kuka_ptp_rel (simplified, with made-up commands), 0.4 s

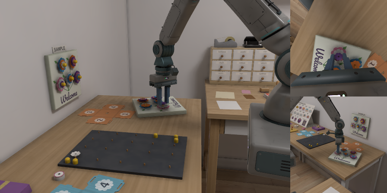R joints 4 35 -17 111 17 35 4, 513 -147 854, 1 0 -100, 60 80 0, 26. Torso joints 500. Base. Camera 199 814 1175, 37 -89 -28, -93 -38 -2

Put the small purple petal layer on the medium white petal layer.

PTP_REL {A1 0.13, A2 0.37, A3 0.18, A4 0.01, A5 0.16, A6 -0.39, A7 -0.11}
GRIP(25.0)
